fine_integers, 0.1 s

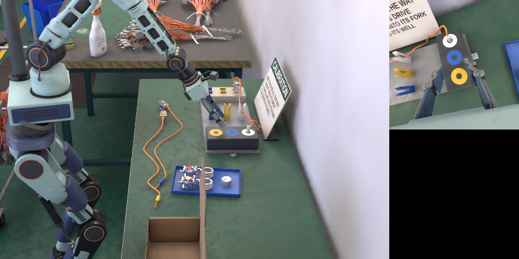R 616 -196 921, 55 -11 -83, -23 -97 -2, 48. Base. Camera 90 -1841 1887, 22 83 -51, 97 -24 2
61555,-19581,92051,29407,-3487,9081,4842,0,0,0

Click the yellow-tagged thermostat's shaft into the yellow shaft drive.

60341,-18541,92321,29603,-5098,7035,4845,12,5,1
